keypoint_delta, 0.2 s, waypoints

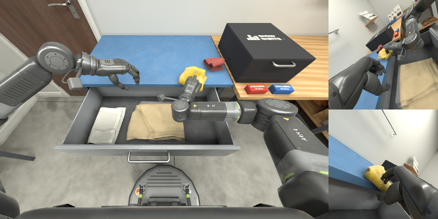R 142 431 430, 31 70 64, 30 -72 63, 33, tips 15 24 124, 24 73 125, 6 72 125, -10 40 66, -22 39 60. L -135 324 332, 28 95 13, -85 31 -42, 31, tips 15 -24 124, 21 -69 125, 4 -70 125, -12 -71 121, -28 -72 109. Base. Head 0 48. Camera 598, 0 84 54, 100 0 0

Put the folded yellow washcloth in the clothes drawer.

R502499502502493508498500499t499502501i500493500m500494500r500500500l500500501 L500500500497501499504499502t500501500i500500500m500500500r500500500l500500500 B501500500 E500499
